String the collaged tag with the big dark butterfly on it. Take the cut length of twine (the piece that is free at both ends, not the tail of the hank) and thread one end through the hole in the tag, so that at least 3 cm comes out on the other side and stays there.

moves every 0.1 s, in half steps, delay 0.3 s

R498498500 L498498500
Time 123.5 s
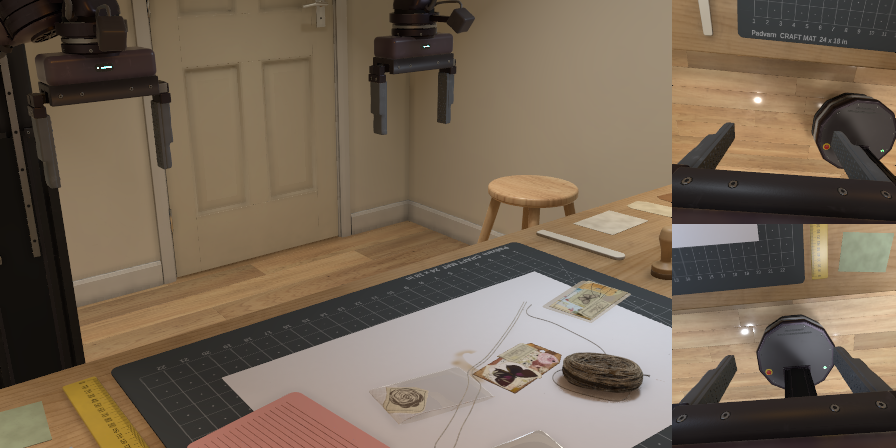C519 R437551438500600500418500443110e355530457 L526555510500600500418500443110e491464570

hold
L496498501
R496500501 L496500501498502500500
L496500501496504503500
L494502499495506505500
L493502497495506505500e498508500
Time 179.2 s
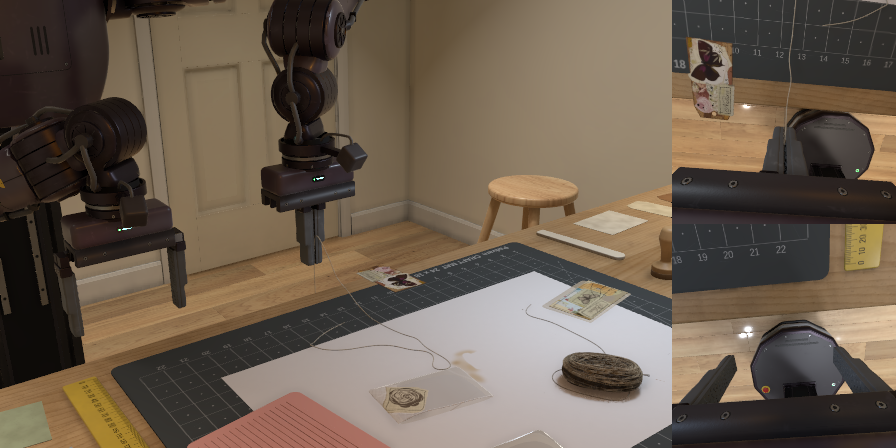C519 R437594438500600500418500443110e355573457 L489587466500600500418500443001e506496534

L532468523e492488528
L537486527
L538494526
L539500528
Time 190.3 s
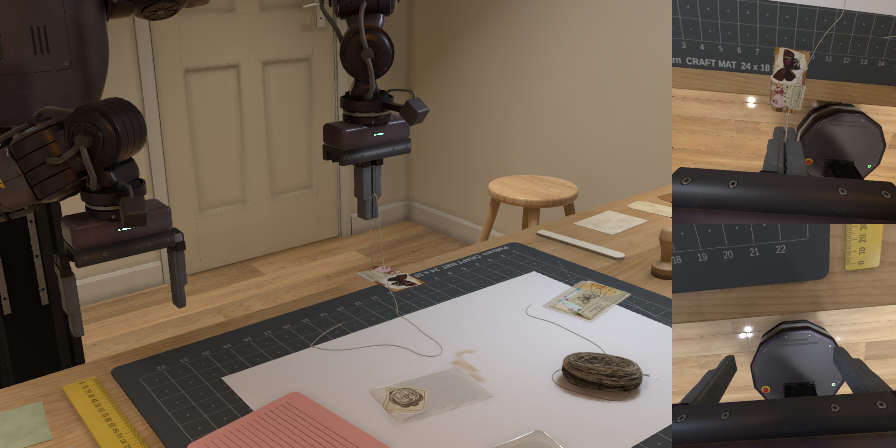C519 R437594438500600500418500443110e355573457 L508579479500600500417500444001e502493550

hold
hold
hold
hold
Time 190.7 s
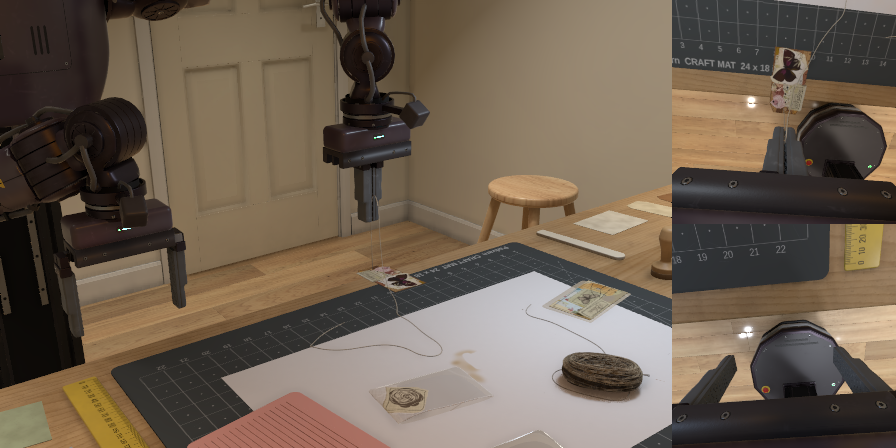C519 R437594438500600500418500443110e355573457 L508579480500600500417500444001e502493550

hold
hold
hold
hold
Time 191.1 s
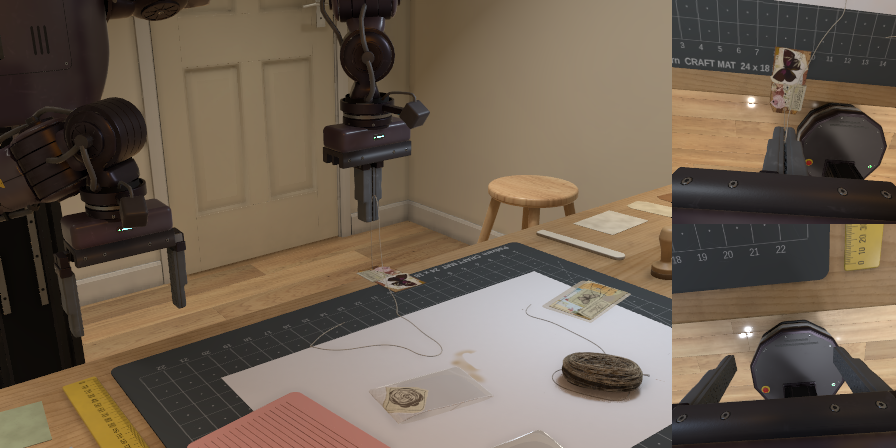C519 R437594438500600500418500443110e355573457 L508579479500600500417500444001e502493550

hold
hold
hold
hold
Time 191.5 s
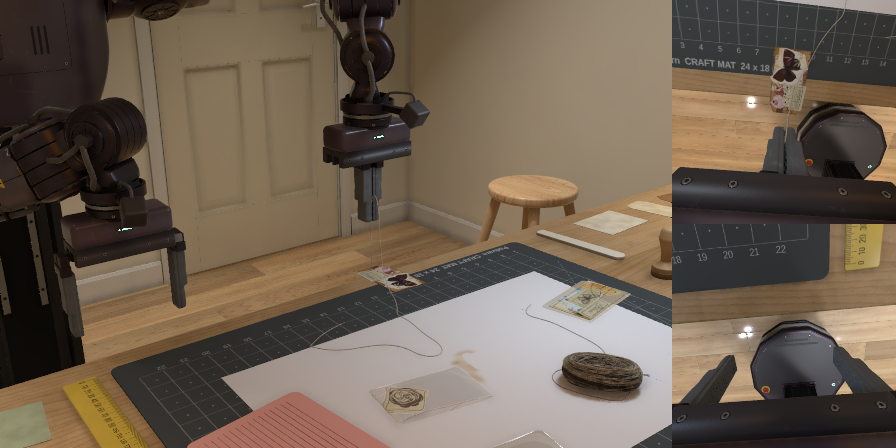C519 R437594438500600500418500443110e355573457 L508579479500600500417500444001e502493550

hold
hold
hold
hold
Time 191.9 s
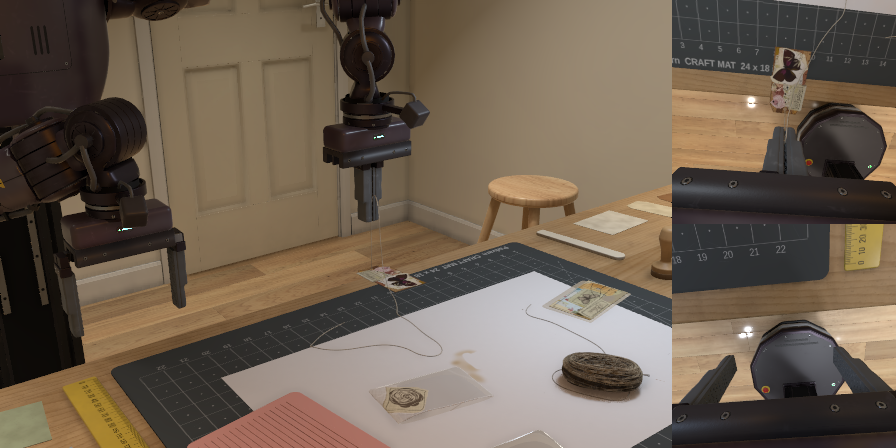C519 R437594438500600500418500443110e355573457 L508579479500600500417500444001e502493550

hold
hold
hold
hold
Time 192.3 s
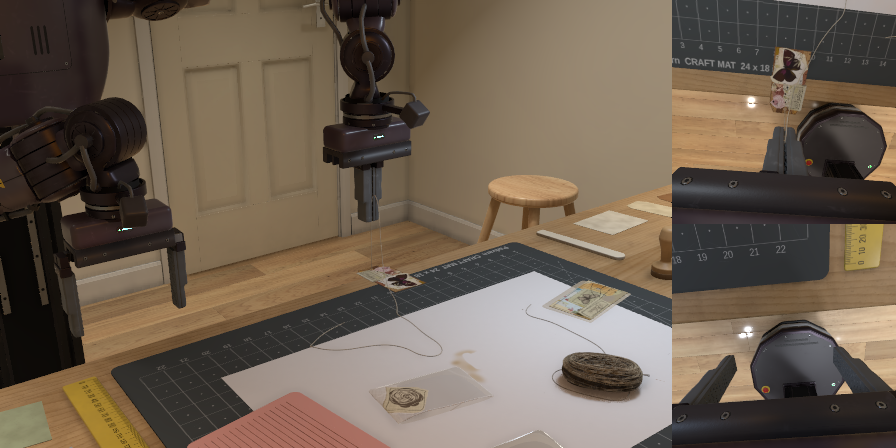C519 R437594438500600500418500443110e355573457 L508579479500600500417500444001e502493550

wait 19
L496506501
L496516501
L498524500
L498528498
L498528498
L498528500
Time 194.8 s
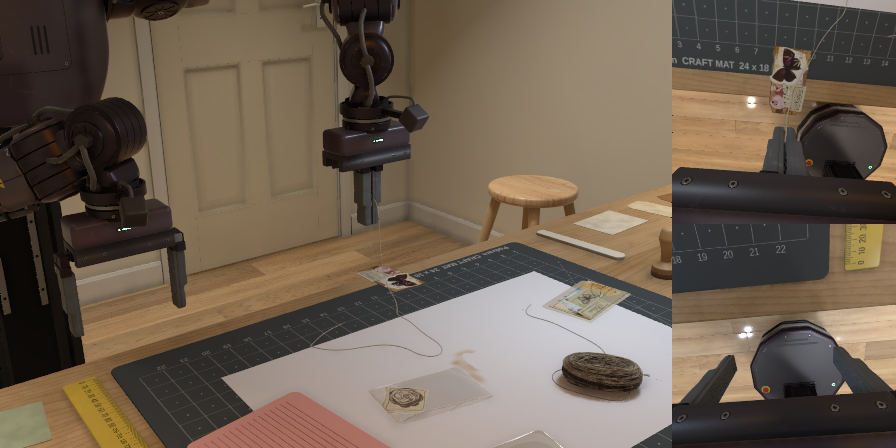C519 R437594438500600500418500443110e355573457 L508581480500600500417500444001e502493549

L498528500
L498528500
L501524496
L503518491
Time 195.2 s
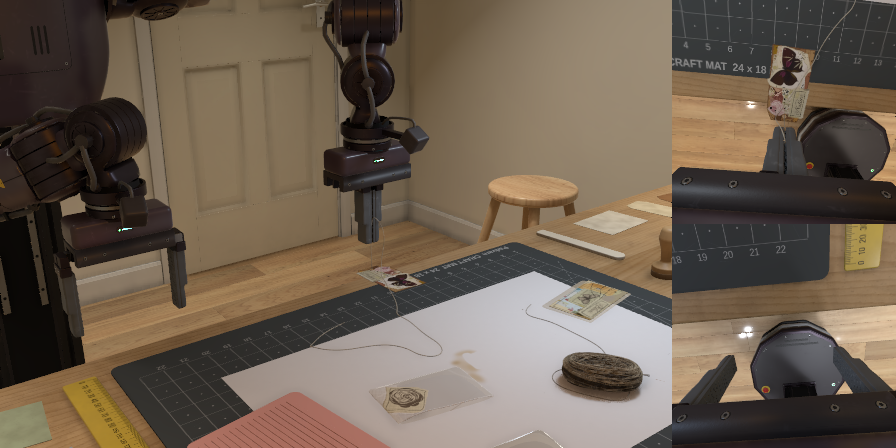C519 R437594438500600500418500443110e355573457 L508588479500600500417500444001e503494548

L504510489
L505504491
L501500496
hold
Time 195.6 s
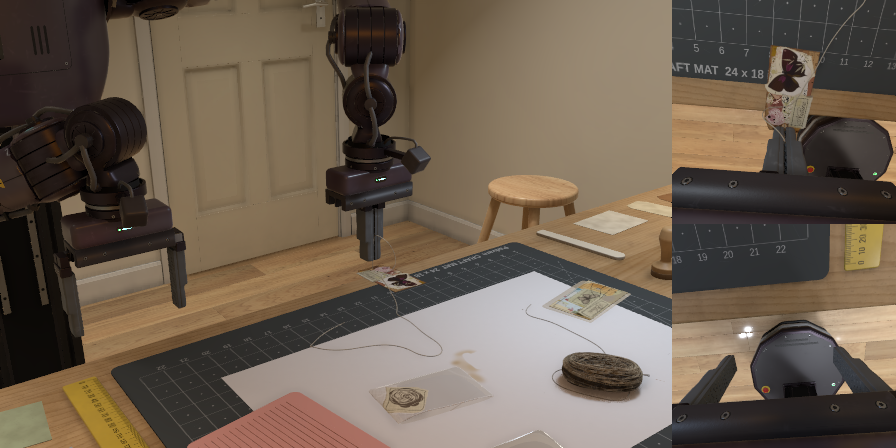C519 R437594438500600500418500443110e355573457 L509594478500600500417500444001e504495544

hold
hold
L498498500500500500531
hold
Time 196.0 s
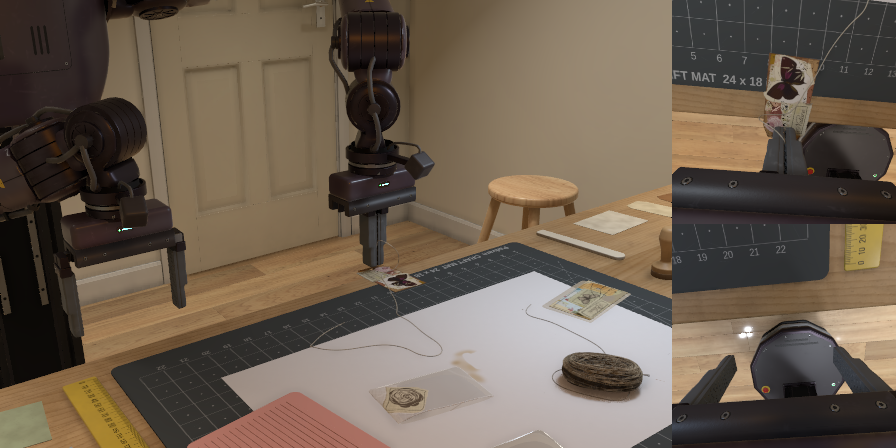C519 R437594438500600500418500443110e355573457 L510595477500600500417500444001e504494543

hold
hold
hold
hold
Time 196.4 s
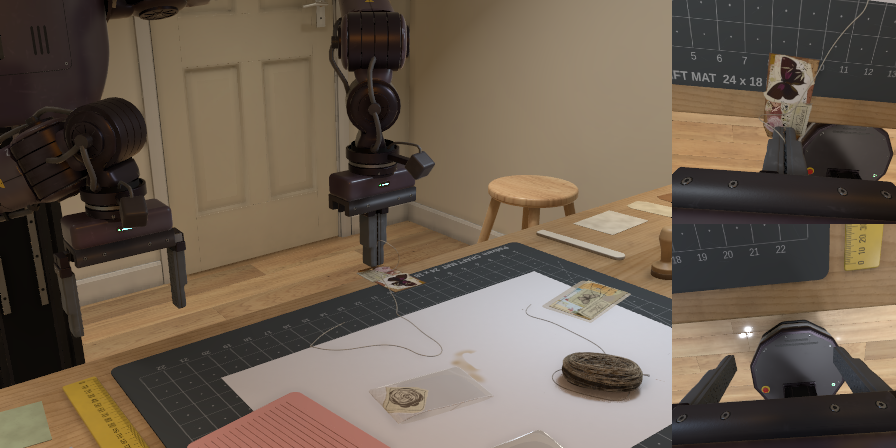C519 R437594438500600500418500443110e355573457 L510595477500600500417500444006e504494543

L498496500
L498490500
L498480500
L498470498
